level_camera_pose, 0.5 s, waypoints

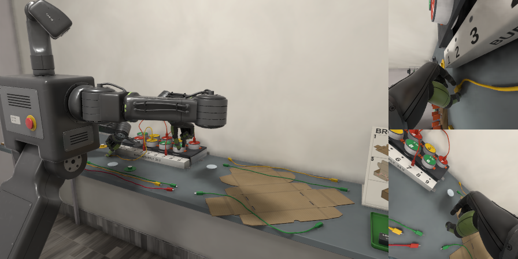R -53 368 1114, 6 100 -4, 51 0 86, 9, tips 15 30 124, 15 64 125, 7 43 74, -10 40 66, -21 39 60. L -457 521 1442, -61 79 -1, 4 2 -100, 10, tips 16 -29 124, 15 -64 125, 7 -44 74, -10 -40 66, -21 -39 60. Base. Camera 1339, 0 26 97, 100 0 0
R487592529506600496551500586009t500500500i500500500m500500500r500500500l500500500 L386630611439579499504502400010t500500500i500500500m500500500r500500500l500500500 B500500500

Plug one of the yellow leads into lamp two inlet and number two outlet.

Rr500500499 L386631611439579500503502400009t499499501m500500499r500500499
